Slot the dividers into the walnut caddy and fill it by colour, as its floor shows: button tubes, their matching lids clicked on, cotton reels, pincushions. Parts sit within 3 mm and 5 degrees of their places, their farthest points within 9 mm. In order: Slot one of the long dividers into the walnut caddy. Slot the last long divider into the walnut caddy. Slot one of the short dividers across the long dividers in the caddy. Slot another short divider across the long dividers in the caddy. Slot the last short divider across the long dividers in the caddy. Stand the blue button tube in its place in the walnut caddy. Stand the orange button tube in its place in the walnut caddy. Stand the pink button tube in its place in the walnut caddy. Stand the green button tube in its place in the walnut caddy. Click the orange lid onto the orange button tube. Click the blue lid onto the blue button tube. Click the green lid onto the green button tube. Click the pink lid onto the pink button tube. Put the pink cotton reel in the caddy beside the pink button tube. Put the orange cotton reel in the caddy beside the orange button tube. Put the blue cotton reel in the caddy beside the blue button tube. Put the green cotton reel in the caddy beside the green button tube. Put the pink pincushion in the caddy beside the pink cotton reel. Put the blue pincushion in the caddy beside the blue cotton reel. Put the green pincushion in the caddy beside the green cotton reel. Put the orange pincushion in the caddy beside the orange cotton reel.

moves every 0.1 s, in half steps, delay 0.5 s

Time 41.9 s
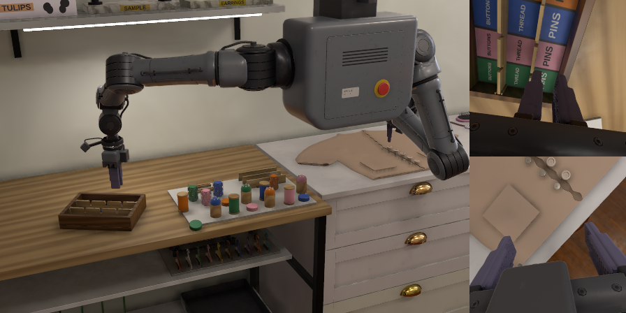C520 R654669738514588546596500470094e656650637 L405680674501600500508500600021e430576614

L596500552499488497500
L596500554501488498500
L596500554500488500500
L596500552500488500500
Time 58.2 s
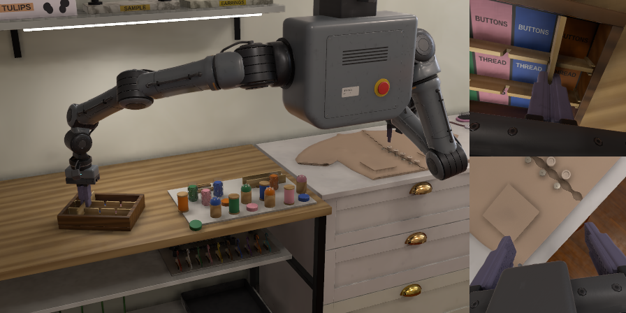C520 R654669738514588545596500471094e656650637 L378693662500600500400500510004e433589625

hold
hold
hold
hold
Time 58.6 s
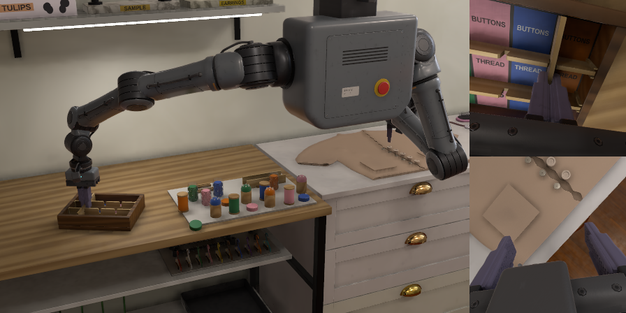C520 R654669738514588545596500471094e656650637 L378695662500600500400500510004e434591626

hold
L504514505
L504518505
L502520504
L502518504
L502518504
hold
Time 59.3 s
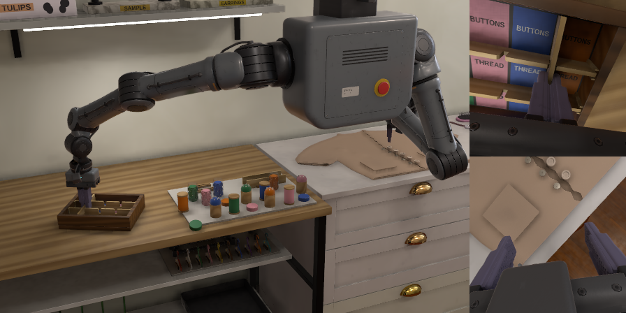C520 R654669738514588545596500471094e656650637 L378695662500600500400500510004e434591626

hold
hold
L502514504
L502510504
L501506506
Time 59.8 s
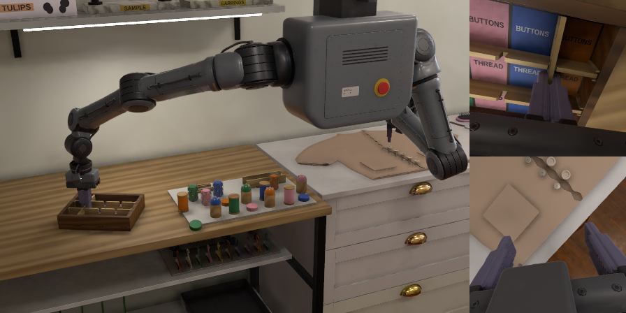C520 R654669738514588545596500471094e656650637 L378696662501600500400501510004e435592627

L501504506
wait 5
L501496503500500500500
hold
hold
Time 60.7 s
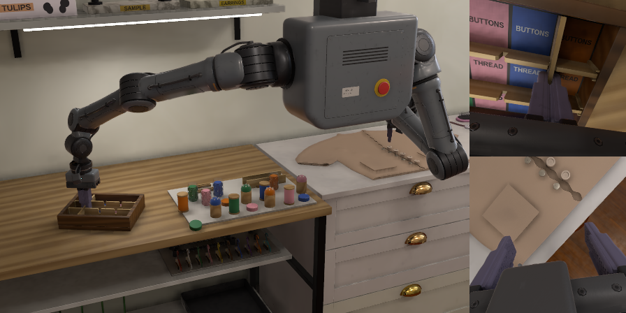C520 R654669738514588545596500471094e656650637 L378696662500600500401500510004e435592627

hold
L498502499500500500514
hold
hold
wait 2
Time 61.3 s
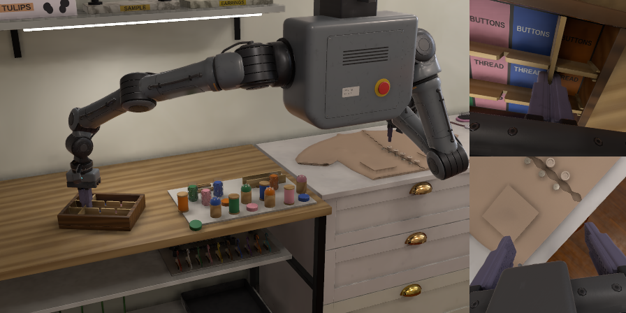C520 R654668738514588546596500471094e656650637 L379696663500600500401500510004e435592627

L500500500
hold
hold
hold
hold
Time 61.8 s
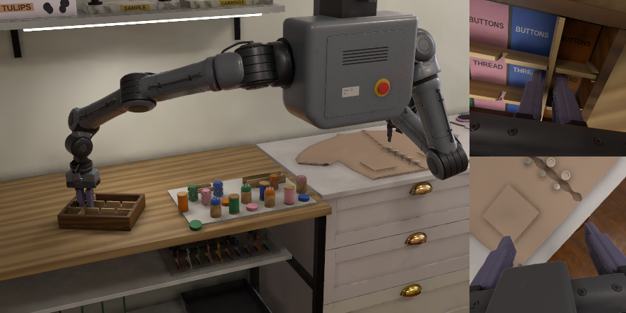C520 R654669738514588546596500471094e656650637 L378696662500600500401500510018e435592628

L501490503502500501500
L502474504502500501508
L513448506
L531430514500502500500
L558440525500506500500
L581462537500512500500
L596482544499516497500
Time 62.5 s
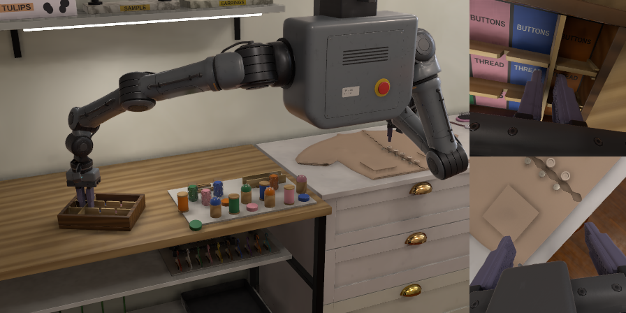C520 R654668738514588546596500471094e656650637 L379694663500600500401500510018e434591626

L600494545499518497500
L600498545500520500500e499494502
L599500544500522500500e500494510
L599498547501522498500e501500520
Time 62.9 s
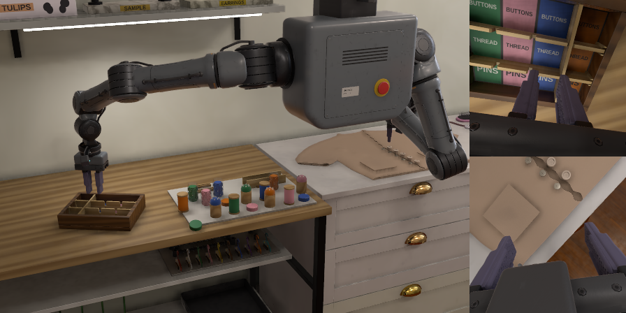C520 R654669738514588546596500471094e656650637 L388682667499600500401499513026e430582615

L600498545501524498500e502504526
L600498545500524500500e504504537
L599500544498524499500
L597500546498526499500
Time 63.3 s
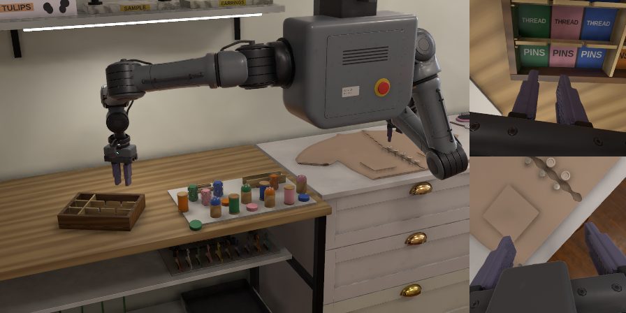C520 R654669738514588546596500471094e656650637 L410680676499600500404499528026e430580612

L597498546500526500500
L599498544501526498500
L599498544501526498500
L597498546500526500500e522504566
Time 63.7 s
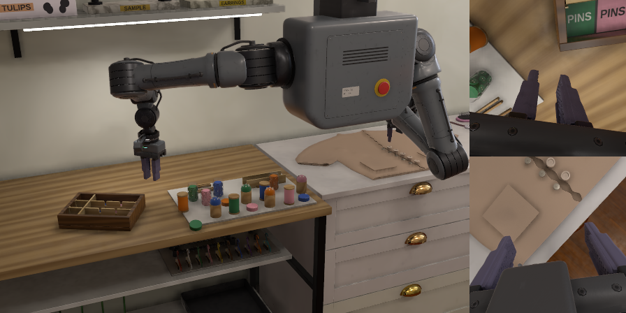C520 R654669738514588546596500471094e656650637 L432680686499600500410499545026e431581618

L599498547500526500500e530504577
L600498545500524500500e534506574
L599498544500524500500e540498579
L597498546500524500500e545486580
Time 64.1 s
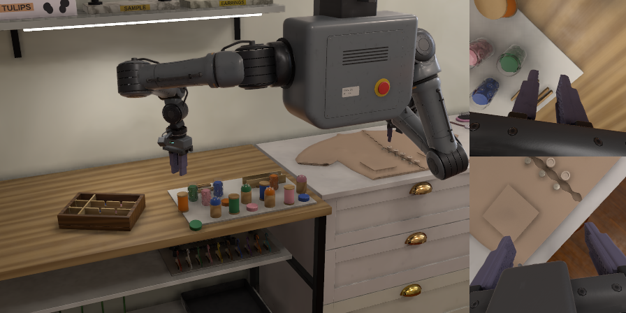C520 R654669738514588546596500470094e656650637 L454679695500600501421500562026e433583629

L597498546500524500500e552490580
L597498543500522500500e556500573
L599498544500522500500e561502569
L600498545500520500500e572488575
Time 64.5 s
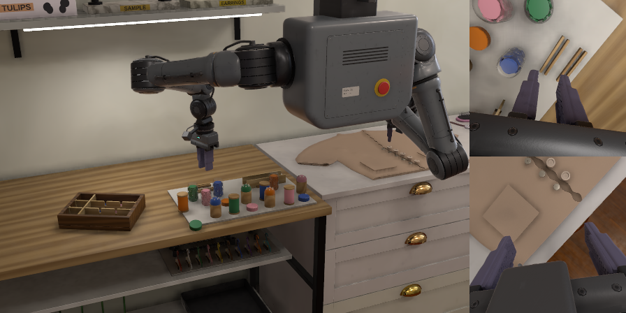C520 R654669738514588546596500470094e656650637 L476679705500600500435499576026e440584645

L597498546500518500500e576482570
L586500540501516498500
L572506533501512498500
L545514519500508500500
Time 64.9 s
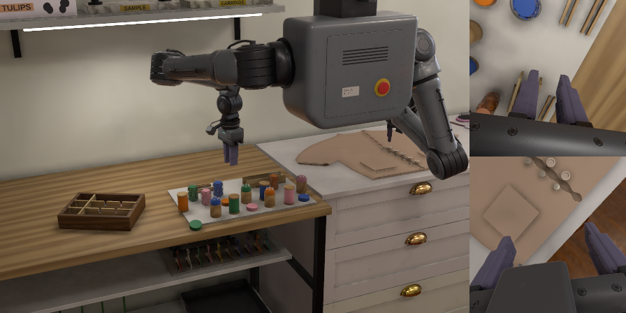C520 R654668738514588546596500470094e656650637 L498678715500600501449499586026e451583662

L520522509500504500500
L505516503500502500500
hold
hold
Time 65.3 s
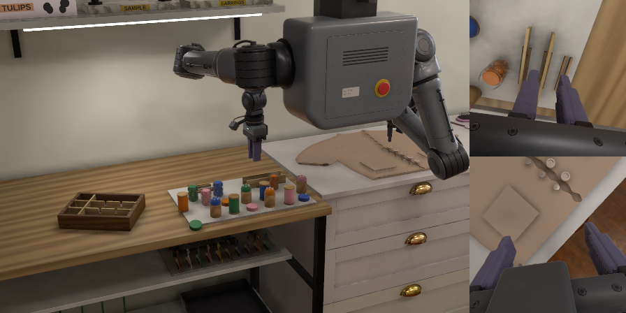C520 R654668738515588546596499471094e656650637 L518678724500600501461499592026e467581676

hold
hold
L499510497
L499522497
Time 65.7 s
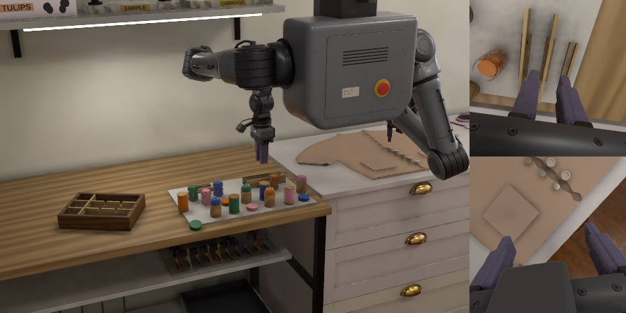C520 R654669738514588546596500471094e656650637 L523682725500600500464500593026e474583680

L499538497
L501550498
L500552500
L500546500
L500532500
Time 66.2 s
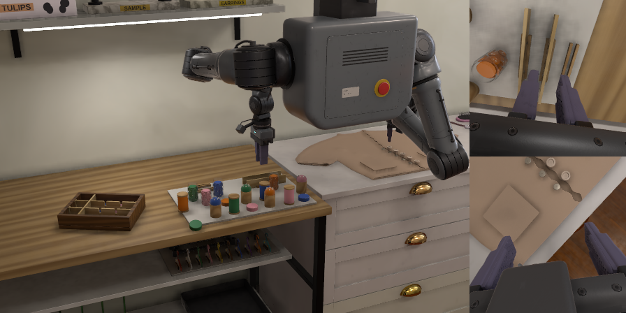C520 R654669738514588546596500471094e656650637 L523683725500600500464500593026e474584680

L500520500
L500510500
L500504500
hold
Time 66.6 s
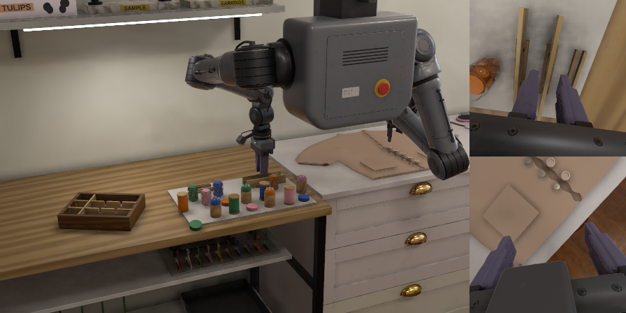C520 R654669738514588546596500471094e656650637 L523694725500600500464500593026e476590679

L500500500500500500474
hold
hold
hold
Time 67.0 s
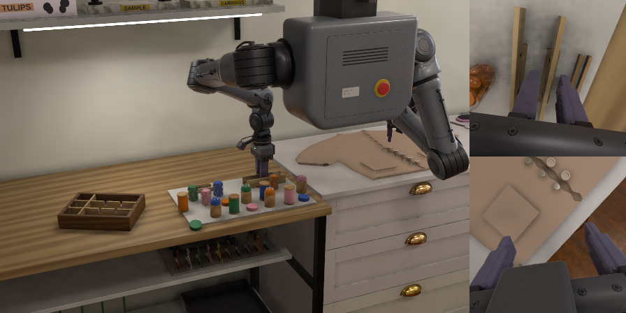C520 R654669738514588546596500471094e656650637 L523698725500600500464500593026e477593679

hold
hold
hold
hold
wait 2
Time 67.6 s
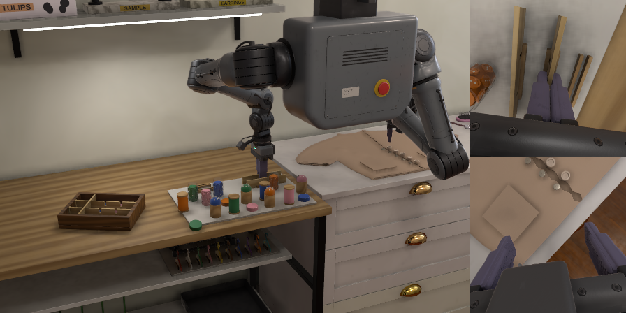C520 R654669738514588546596500471094e656650637 L523698725500600500464500593004e477593679

L500486500
L496470499e488476499
L489446495e476460496
L478428490
L456426479500496500500
L435438467500492500500
L419460456498486499500
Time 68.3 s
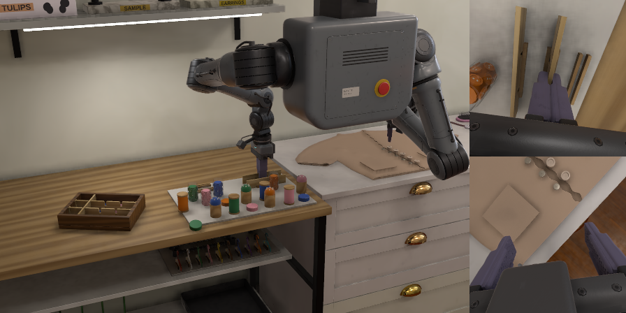C520 R654669738514588546596500471094e656650637 L523695725500600501464499593004e477592679

L411480453497482501500
L408494453499480502500e436488438
L408500453499478502500e439488433
L407500452499476502500e442492429
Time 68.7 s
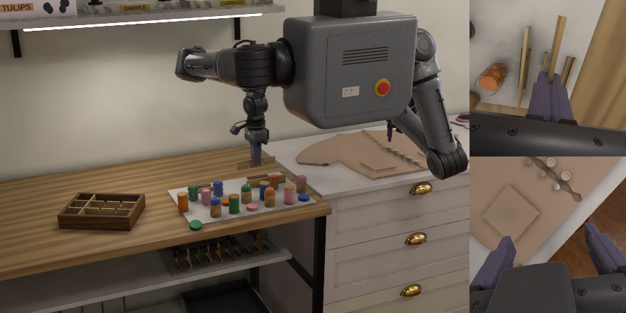C520 R654668738514588546596500471094e655650637 L516681722500600501462499592004e469583677

L405500451499476502500e448492427
L407502452497474501500e456492430
L409500452497474501500
L408500453499474502500
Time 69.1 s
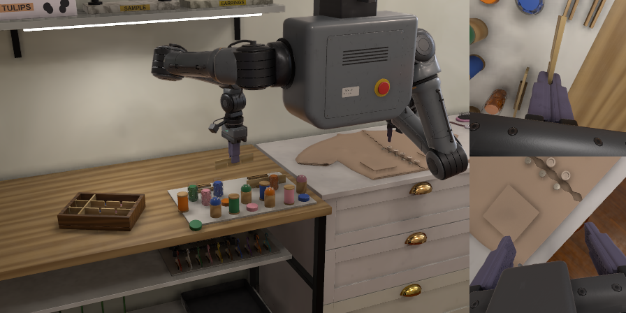C520 R654669738514588546596500471094e656650637 L496677712499600500450499586004e453579664

L407500452499472502500
L407500452499472502500
L407500452499472502500
L407500452499472502500e483492440
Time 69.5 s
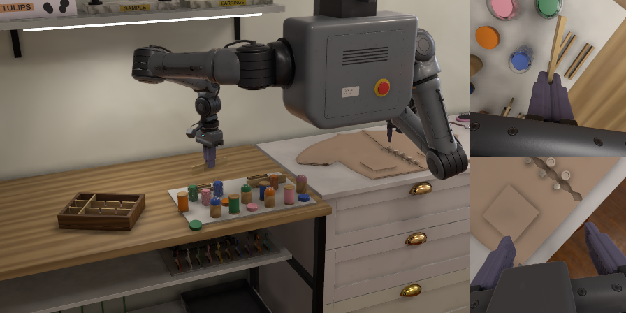C520 R654669738514588546596500471094e656650637 L475677701499600499434500575004e441577648

L407500452497472501500e488490448
L408500453497474501500e492496445
L408500453499474502500e494496449
L408500451499474502500
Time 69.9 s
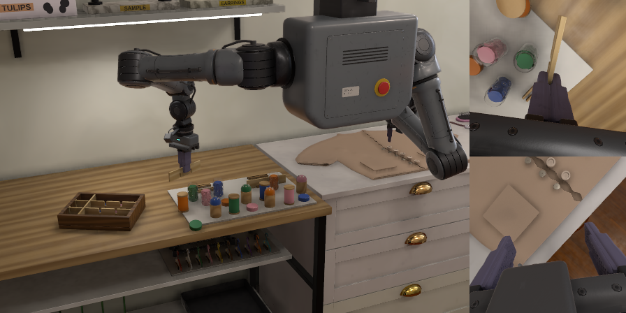C520 R654669738514588546596500471094e655650637 L454677691498600498419500559004e434577632

L407500452499474502500
L408500453499476502500
L408500453499478502500
L408500453497480501500
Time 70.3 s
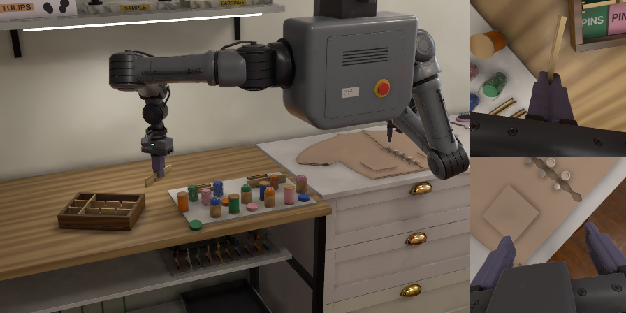C520 R654668738514588546596500471094e656650637 L433677681499600496409500541004e430576619

L410502455497482501500
L425518460500488500500
L444534471500492500500
L470536484e502508518
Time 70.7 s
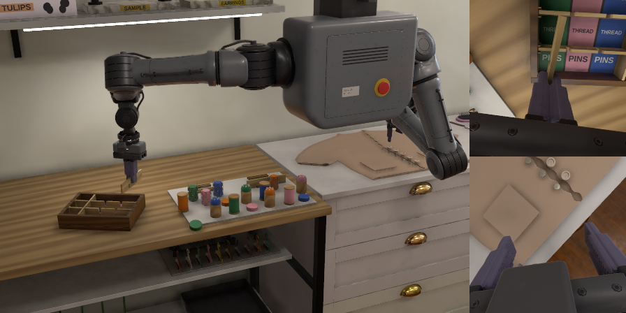C520 R654669738514588546596500471094e655650637 L412677671499600495403500523004e429575611

L489530495
L497516501
hold
hold
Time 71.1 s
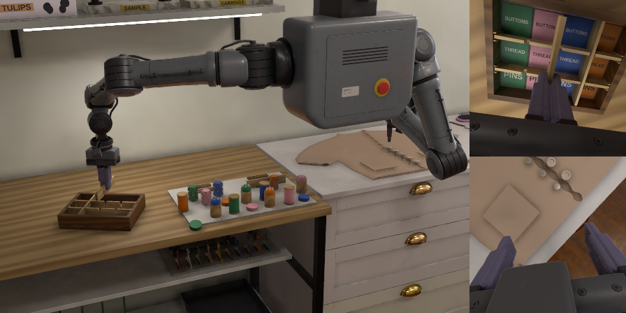C520 R654669738514588546596500471094e655650637 L394679662500600494401501511004e429577610

hold
hold
L502502501
L503506502500502500500
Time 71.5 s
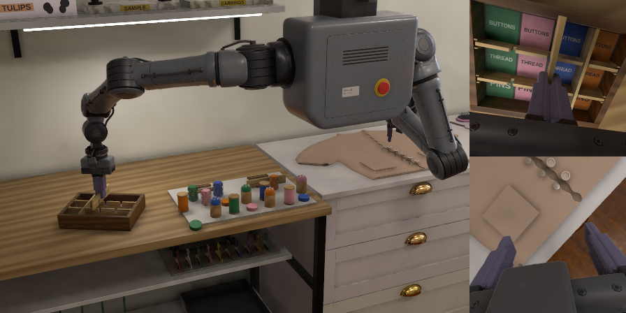C520 R654669738514588546596500471094e656650637 L392685660500600494401500510004e430579613

L503508502
L502510501
L502510501
L501510503
L499510504
L499510504
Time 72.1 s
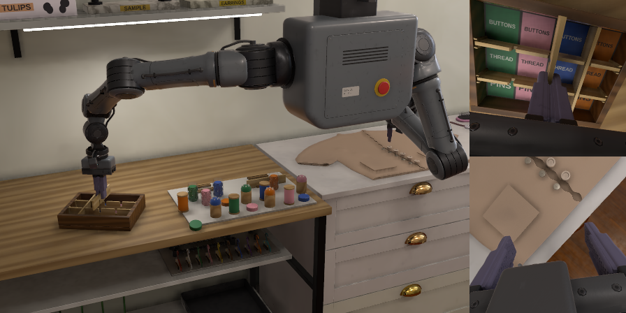C520 R654669738514588546596500471094e656650637 L392685661500600494401500511004e430579613

L501510503
L501510503502500501500
L502512501504500501500
L502514501507500500500
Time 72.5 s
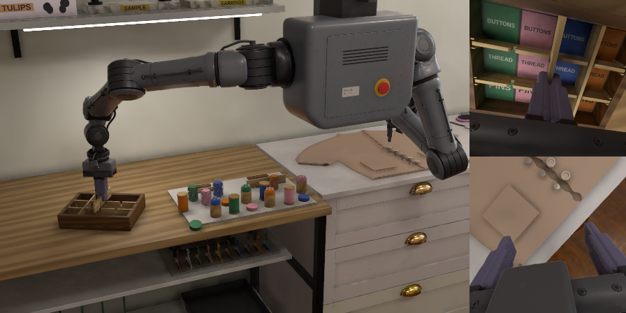C520 R654669738514588546596500471094e656650637 L392688661500600494401500511004e430580614

L503516499508500498500
L503516499
L503518499
L502520501500500500500
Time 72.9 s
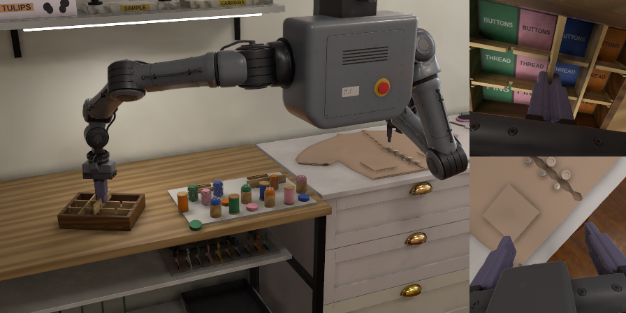C520 R654669738514588545596500471094e655650637 L392689661499600495401500511004e430581615

L502520501
L502518501
L502518501
L502520501
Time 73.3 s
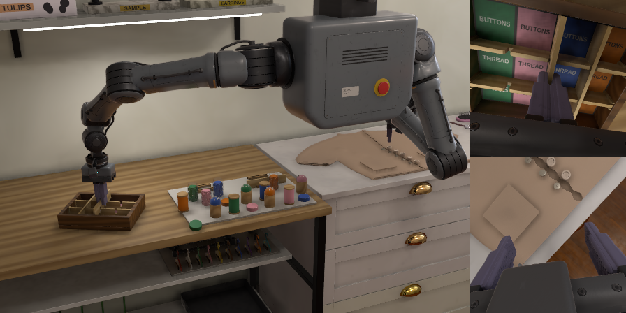C520 R654669738514588545596500470094e655650637 L392691661500600500401500511004e430581611

L502520501
L502516501
L502514501
hold
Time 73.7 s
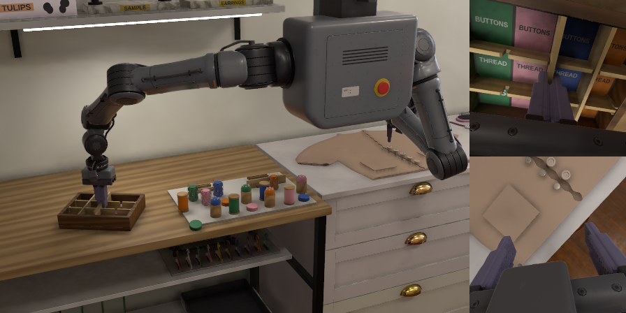C520 R654669738514588546596500471094e655650637 L392693661501600501401500511004e430582612

hold
hold
hold
hold
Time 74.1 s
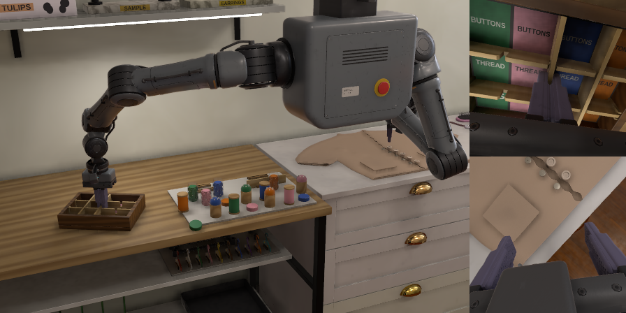C520 R654669738514588546596500471094e656650637 L392696661501600501401500511004e430584613

L502500501500500500500
hold
hold
hold
L502500501500500500514
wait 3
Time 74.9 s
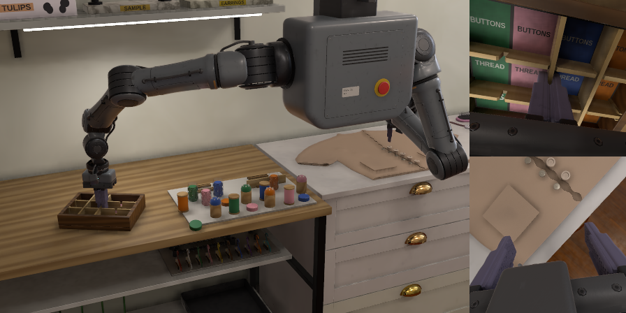C520 R654669738514588546596500471094e656650637 L392696661500600501401500511004e430584613

hold
hold
hold
hold
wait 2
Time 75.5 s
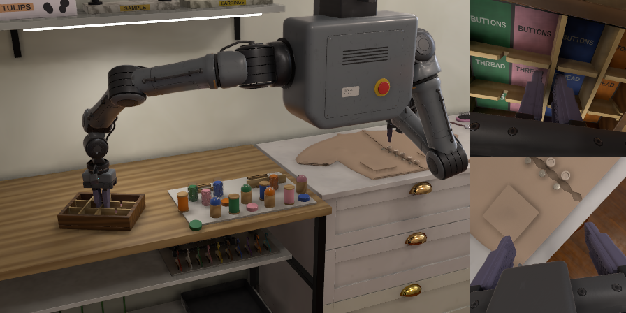C520 R654669738514588546596500471094e656650637 L392696661500600501401500511018e430584613

L498490499
L500474500499500502500
L507448505
L520430509500502500508
L545440519498506499500
L575464532498510499500
L596484540500514500500
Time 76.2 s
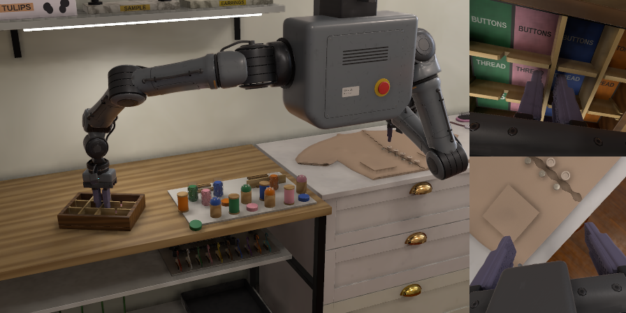C520 R654669738514588546596500471094e656650637 L392695661500600501401500511018e430583613

L601494541500518500500
L601500541498520499500e500498522
L600500545501520498500e499496529
L602498546501522498500e501498537
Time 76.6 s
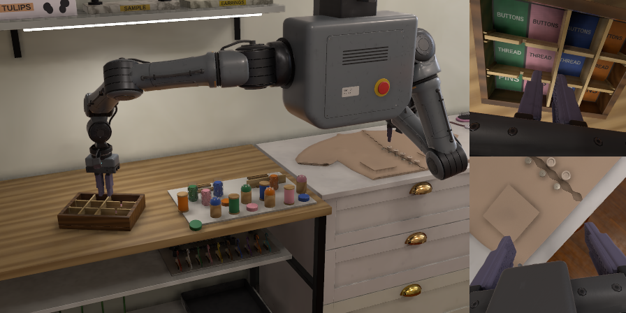C520 R654669738514588546596500471094e655650637 L397683663500600500401500513018e429578607

L602498542500524500500
L602500542500524500500
L601500543498524499500
L601498543498526499500
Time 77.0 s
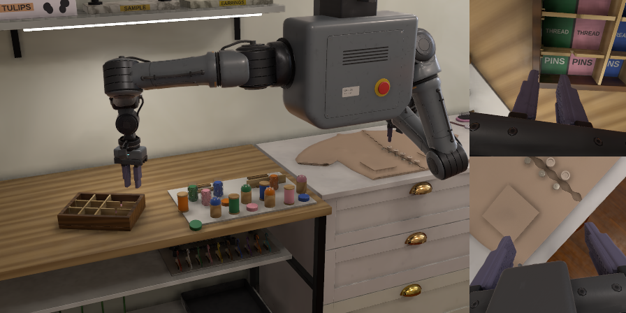C520 R654669738514588545596500471094e656650637 L419680672499600500403499526026e429577608

L600498542501526498500e513502565
L600498542501526498500
L601498543500526500500
L603498545500526500500
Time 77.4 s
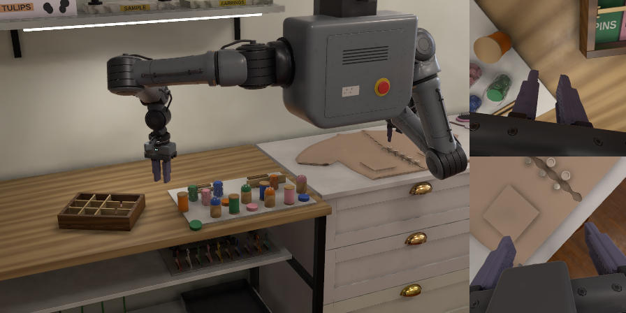C520 R654669738514588546596500471094e655650637 L442680681499600500409499542026e430578617

L601498543500526500500
L600498542500524500500e544504584
L601500541500524500500e550502583
L601498543500524500500e555504579
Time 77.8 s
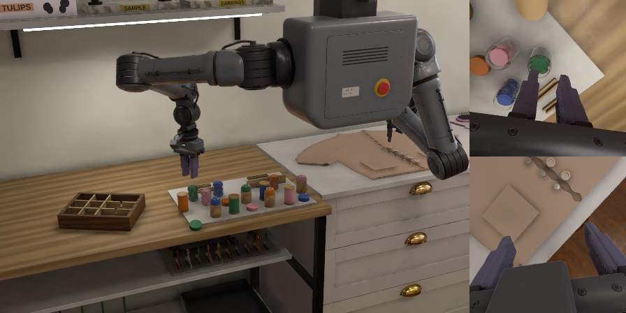C520 R654669738515588545596500470094e656650637 L464680690500600500420500559026e434579631

L601498543500524500500e561508577
L601498543500522500500e568506574
L601498543498522499500e575502571
L601498543500520500500e584482573
